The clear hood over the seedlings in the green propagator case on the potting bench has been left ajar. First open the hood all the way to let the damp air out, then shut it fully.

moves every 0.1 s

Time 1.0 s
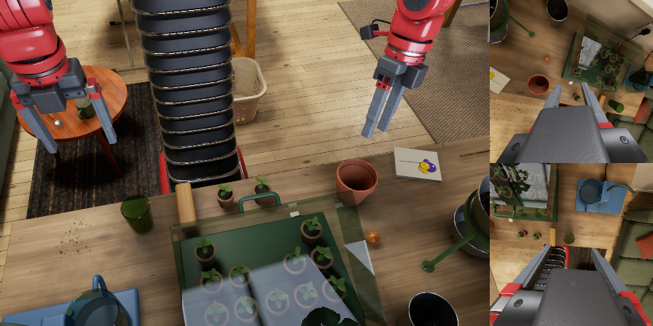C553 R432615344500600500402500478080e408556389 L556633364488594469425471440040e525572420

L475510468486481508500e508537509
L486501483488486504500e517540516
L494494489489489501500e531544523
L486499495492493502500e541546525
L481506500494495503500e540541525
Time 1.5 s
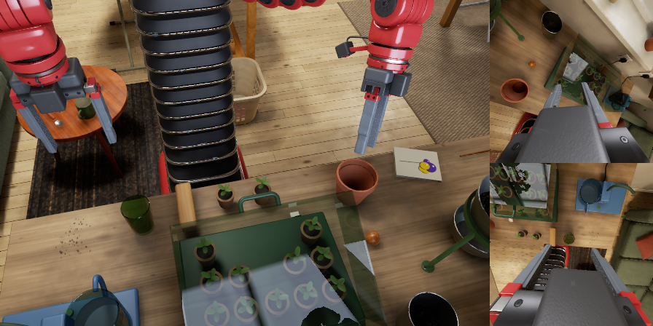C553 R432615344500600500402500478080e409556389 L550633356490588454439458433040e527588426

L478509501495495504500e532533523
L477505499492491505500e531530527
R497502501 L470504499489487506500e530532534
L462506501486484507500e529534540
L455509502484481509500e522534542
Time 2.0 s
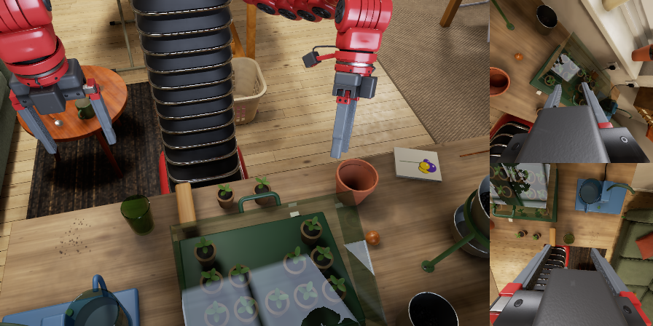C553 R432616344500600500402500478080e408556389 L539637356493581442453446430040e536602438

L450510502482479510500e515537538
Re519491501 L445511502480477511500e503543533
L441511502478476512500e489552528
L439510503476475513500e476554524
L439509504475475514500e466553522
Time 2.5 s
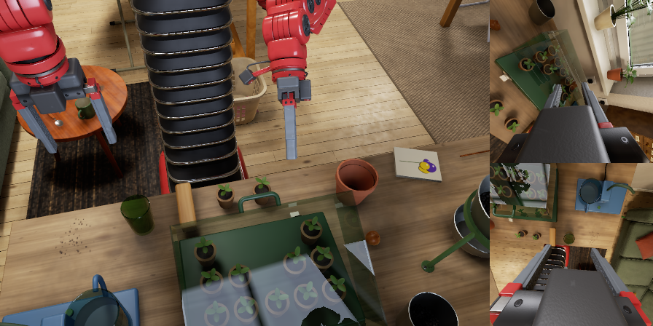C553 R432616344500600500402500478080e408556389 L517642358507561421487422439040e531619449

L443507506477477512500
L451507507480480511500
L466504505486486507500
L482503503492492504500
hold
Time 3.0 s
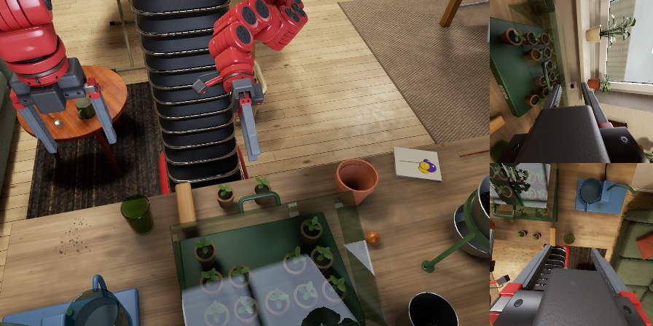C553 R432616344500600500402500478080e409556389 L501644360520543412509410458040e514633453

hold
hold
hold
hold
L497501500500500500500
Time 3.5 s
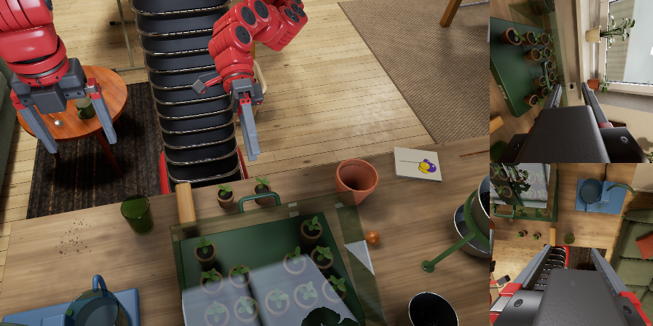C553 R432616344500600500402500478080e409556389 L501644360520543412509410458040e514633453

L497502500
L495503500
hold
L496502500
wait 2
L498502500
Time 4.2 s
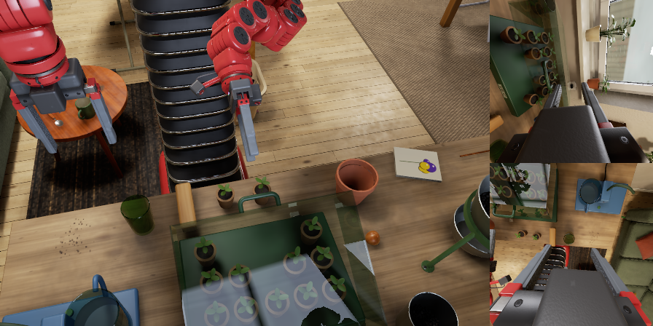C553 R432616344500600500402500478080e409556389 L501644360520543412509410458040e513634453

R499506501e518499501 L498507500e514505507
R498514501e518507501 L498515500e514513507
R498524501e517517501 L498524500e514523508
R498532501e517523501 L498532500e513530509
R499534501e517525501 L498533499e512532509
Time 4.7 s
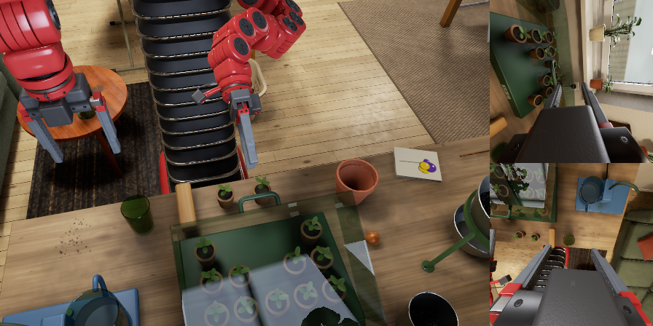C553 R432623344500600500402500478080e409562389 L500652360520543412509410458040e513639453

R499532501e517523501 L498532500e513530509
R498528501e517520501 L498528500e513529508
R498527501e517519501 L498527501e513528507
R498523501e517516501 L499523500e513526505
R499516501e518509501 L499516500e513519505
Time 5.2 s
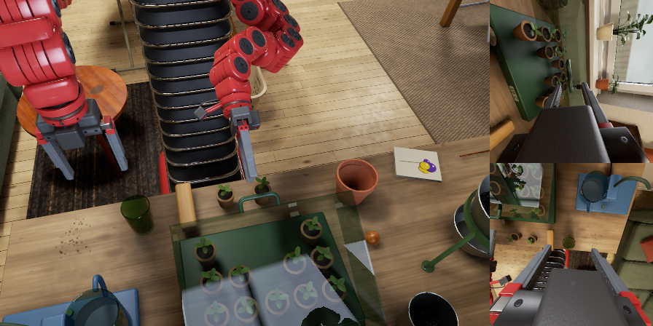C553 R432635344500600500402500478080e409574389 L501663360520543412509410458040e513651453

hold
hold
hold
hold
hold
hold
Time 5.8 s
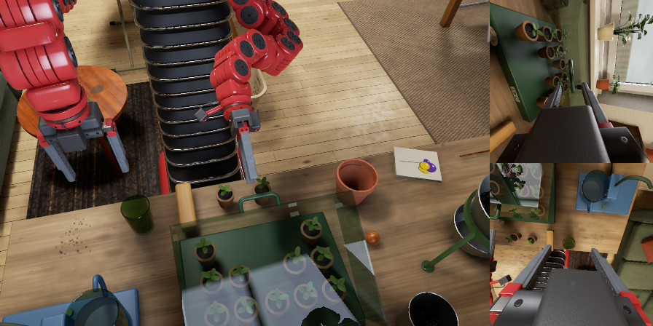C553 R432635344500600500402500478080e409576389 L501664360520543412509410458040e513653453

L501505490
R498501501 L505509481500500500494
L507513473
L507513473500501500489
L505511479
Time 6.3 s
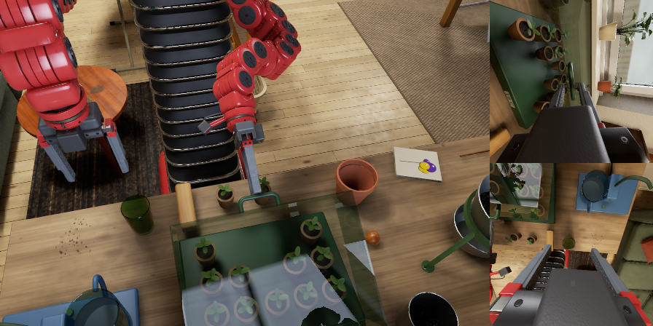C553 R432635344500600500402500478080e409576389 L503667354520543412509410458027e512655450

L502507486
L500504493
hold
L498500499
L498501500500500500476
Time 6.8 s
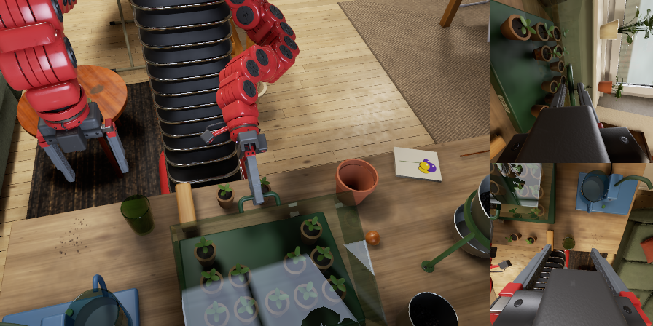C553 R432635344500600500402500478080e409576389 L504669349519543412509410458024e512655448

hold
L498501500
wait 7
L499500500
hold
hold
L500492494499500499500
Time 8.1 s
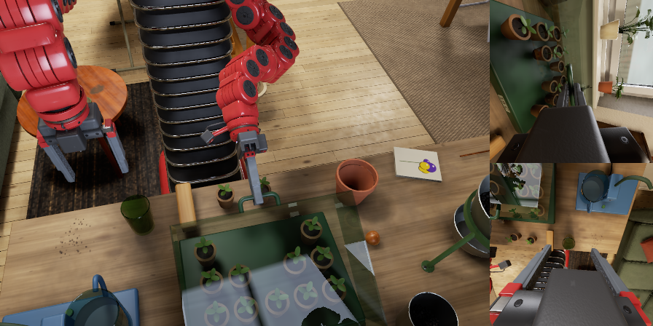C553 R432636344500600500402500478080e409576389 L504669349519544412509410457010e512655448

L502483487497500499500
L504472475496500499500
L506465467494500499500e504489481
L508461459493500498500
L510460452492499498500
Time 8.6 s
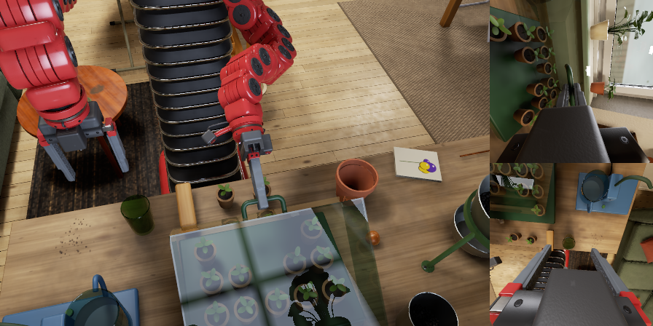C553 R432635345500600500402500478080e409576389 L506658339519540410508408461010e509651440

L511462447492499498500
L512464443491499498500
L512469442491499498500
L513473440491499498500
L514479440491499499500
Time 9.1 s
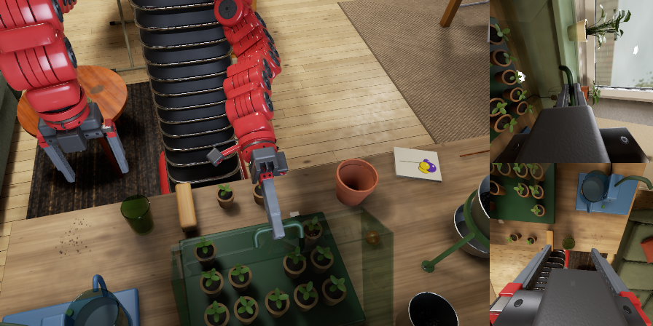C553 R432636344500600500402500478080e409576389 L511643315520530407506405471010e499642424

L514484441492498499500e484475457
L512489445492498499500
L511494451494498499500e498466459
L509497458495499499500e506460464
L504502468497500500500e519474472
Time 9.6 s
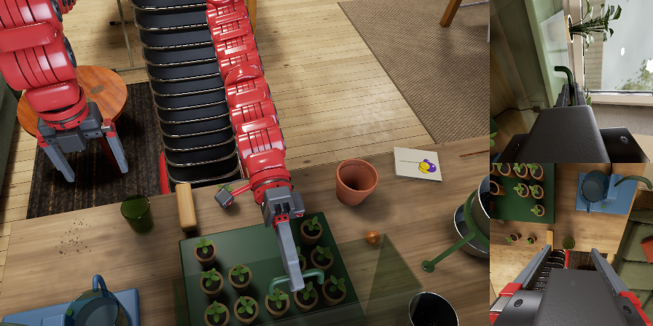C553 R432635344500600500402500478080e409576389 L516638292520520404504402481010e490628407

L503502477e523474478
L502501486499500500500e525488487
L501501492e521491492
Le517493496
L499501498499499500500
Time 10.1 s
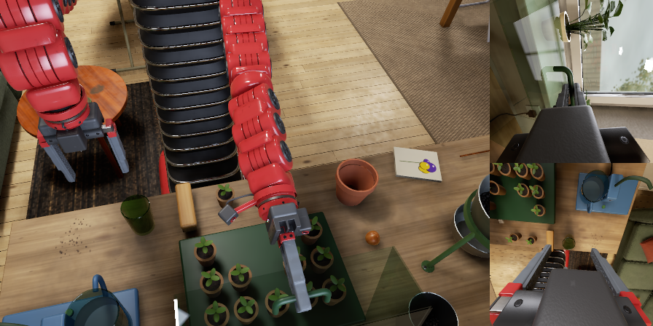C553 R432635344500600500402500478080e409576389 L518638286520518404503402482010e493624401

L499501499
hold
hold
L499501500
hold
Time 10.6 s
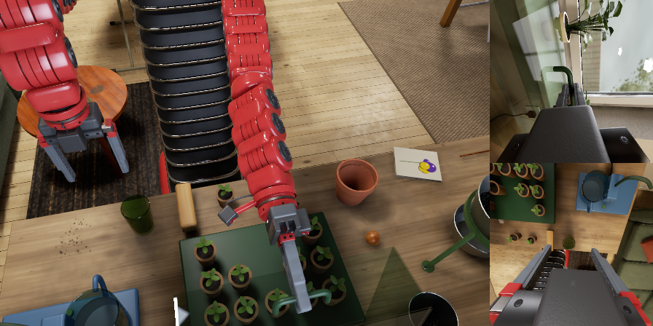C553 R432635344500600500402500478080e409576389 L518638286520518404503402482010e494624401

hold
hold
L501502498500499501500
L501501496
Le519486495
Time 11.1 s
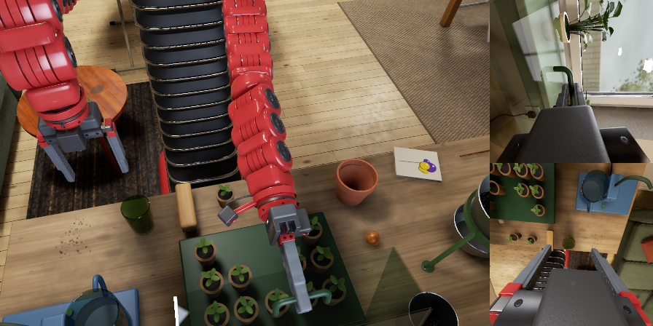C553 R432635344500600500402500478080e409576389 L518638286521518404503402482010e494624401

L500501497499499500500
hold
hold
hold
hold
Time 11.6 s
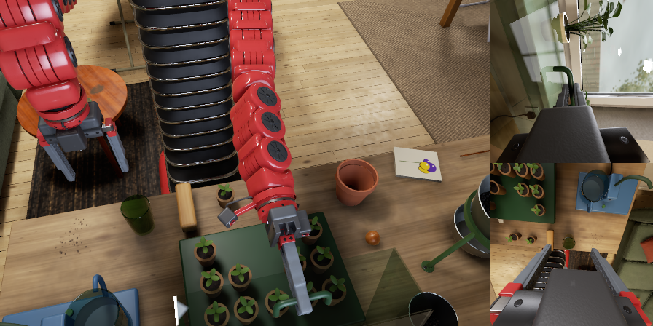C553 R432635345500600500402500478080e409576389 L518638285521517404503402483010e495622400

hold
hold
L502499504500499500500
L498501510501500501500e520524512
L495501518502500501500
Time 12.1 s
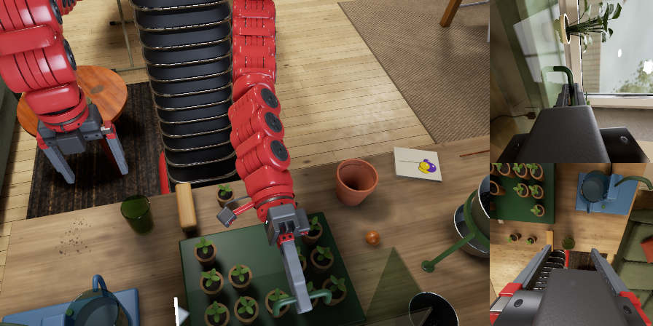C553 R432636344500600500402500478080e409576389 L518638287522518404503402483010e496625402

L491503530503501501500
L487504542504501501500
R499501503 L486508552504501502500
L485511559505501502500
L484516562506501503500
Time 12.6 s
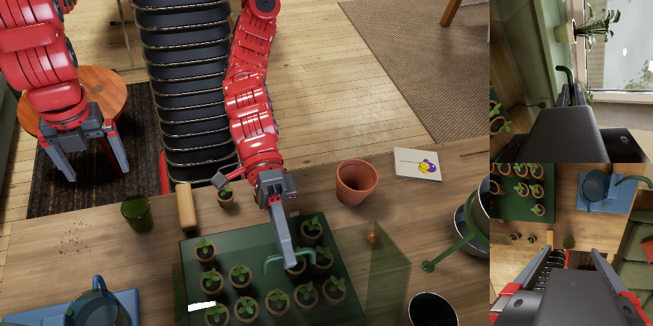C553 R432636344500600500402500478080e409576389 L513640306521523405504403477010e491640415

L484521563507501503500
L484525562507500502500
L485530562507500502500
L485535560507500502500
L486539558507500502500
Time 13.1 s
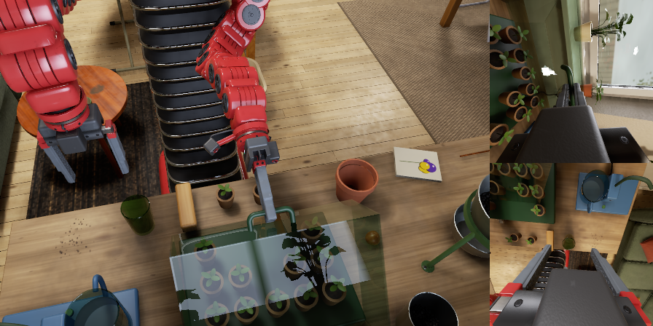C553 R432636344500600500402500478080e409576389 L508652331520532407506405469010e474650435

L487543554507500502500
L488547551507499502500
L489550546507499501500
L490554544508499501500
L491557539508500501500
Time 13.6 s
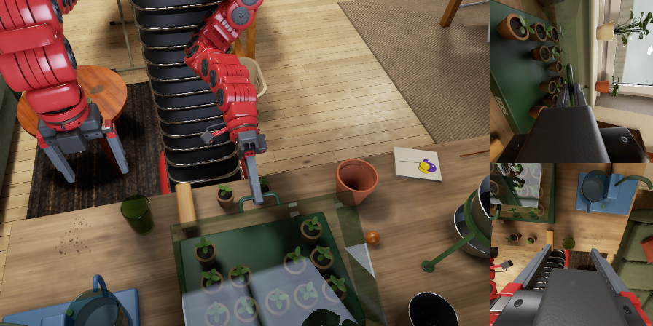C553 R432636344500600500402500478080e409576389 L503671351520540410509408461010e465659453

L491559535508500501500
L493559530507500501500
L494553524506499501500
R498501501 L496545518505499500500
L497535512505500500500
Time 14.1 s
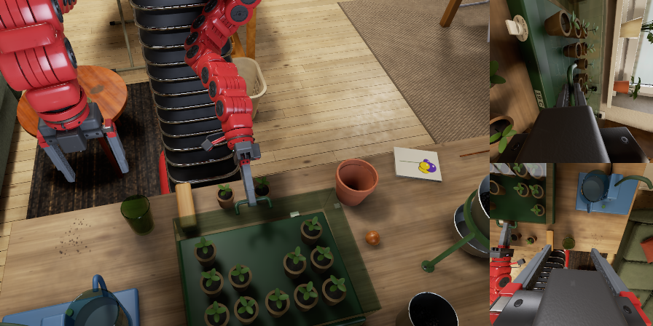C553 R432636344500600500402500478080e409576389 L501693361519547414511412454010e463667464

L498526509
L498518506503500500510
L498513505502499499508
L498510505
L498508505
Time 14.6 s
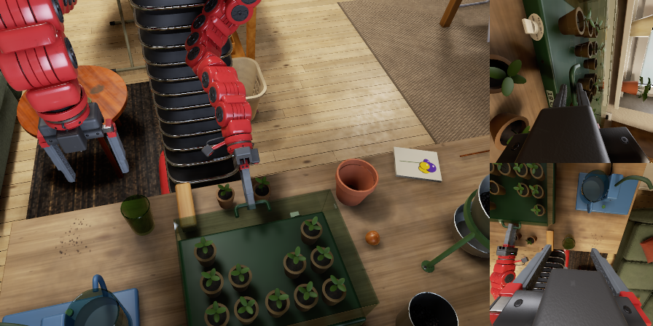C553 R432636344500600500402500478080e409576389 L501700363519549415511413452018e463670466

L498507504501500500500
L498506503
hold
hold
L497498506501500500512
L496492511501500500524
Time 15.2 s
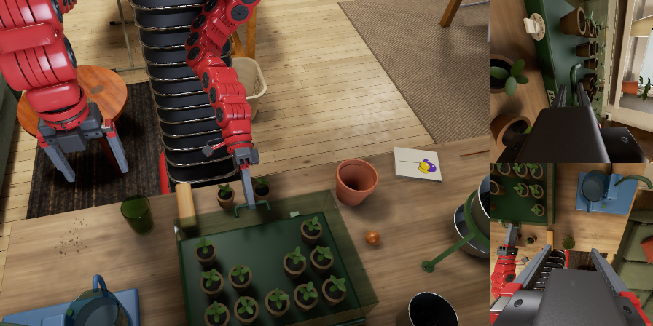C553 R432636344500600500402500478080e409576389 L501700364519549415511413452020e463670467

L494484521
L493478528
L490478532
L490478533
L490479531
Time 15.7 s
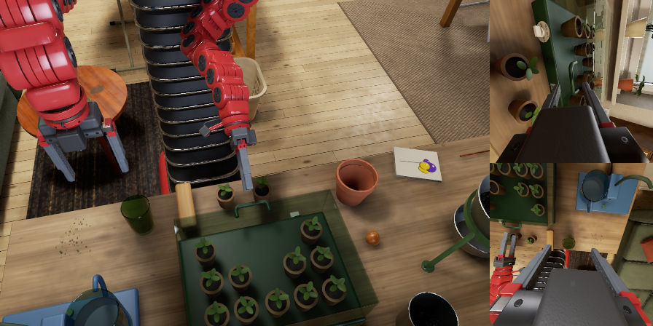C553 R432635345500600500402500478080e409576389 L499693373518550415511413451044e458666476

L491481528
L494486520
hold
hold
hold
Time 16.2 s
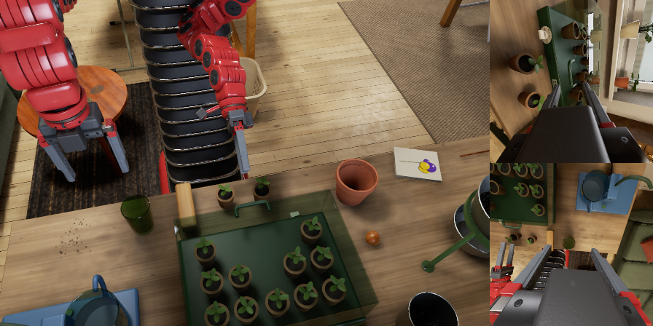C553 R432636344500600500402500478080e409576389 L497687382518550415511413452044e456663482

hold
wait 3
L498501502
hold
L499501502
hold
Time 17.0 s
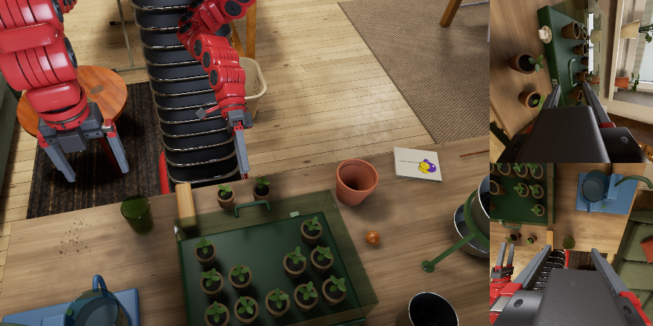C553 R432636344500600500402500478080e409576389 L497687382518550415511413452044e456663482

hold
hold
hold
hold
hold
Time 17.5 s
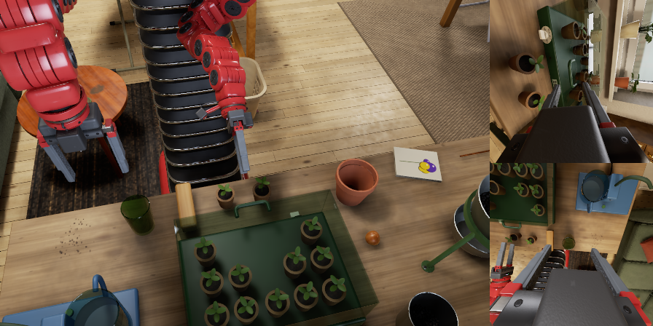C553 R432636344500600500402500478080e409576389 L497687382518550415511413452044e456663482

hold
hold
hold
hold
hold
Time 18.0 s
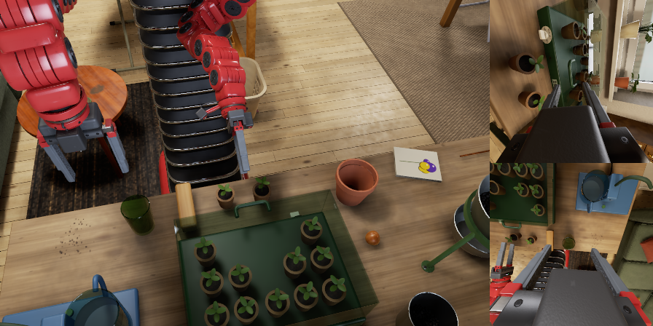C553 R432636344500600500402500478080e409576389 L497687382518550415511413452044e456663482

done
